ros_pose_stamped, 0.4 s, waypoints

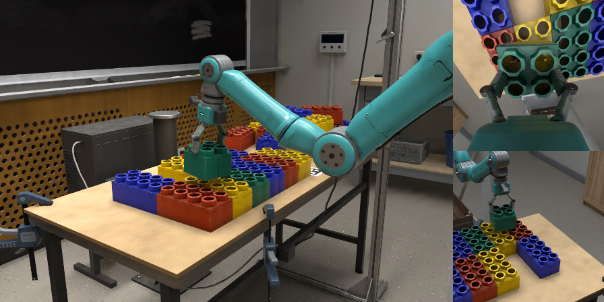R 1005 26 890, 17 -2 -98, -20 -98 -1, 82. Camera 263 935 1184, 58 -78 -25, -80 -59 -1
pose: {position: {x: 1.0054, y: 0.0257, z: 0.8904}, orientation: {x: 0.991, y: -0.101, z: 0.087, w: 0.003}}
gripper: {position: 0.0819}

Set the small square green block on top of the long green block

pose: {position: {x: 1.0048, y: -0.0741, z: 0.8804}, orientation: {x: 0.997, y: -0.014, z: 0.073, w: 0.004}}
gripper: {position: 0.0727}
